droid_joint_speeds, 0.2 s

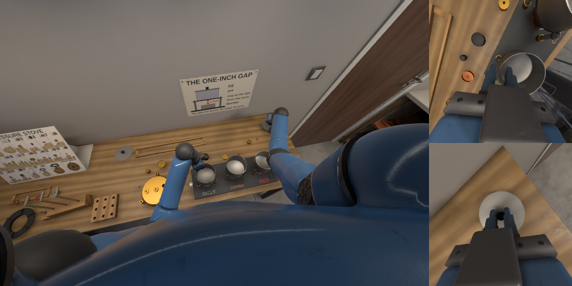R joints 31 29 56 0 -59 0, 613 -536 51, 38 -23 -90, -52 -86 0, 18. L joints -31 -2 117 9 -104 -39, 380 -6 133, 8 -23 -97, -96 -29 -1, 23. Torso joints 830. Base. Camera 96 -15 859, 48 -11 -87, -22 -98 0

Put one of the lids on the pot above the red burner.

[-0.08, -0.43, 1.35, -0.12, -0.96, 0.25, 1.00, 0.12, 0.06, 0.20, -0.03, -0.26, 0.03, 0.57, 0.000, 0.000, 0.000, 0.00]
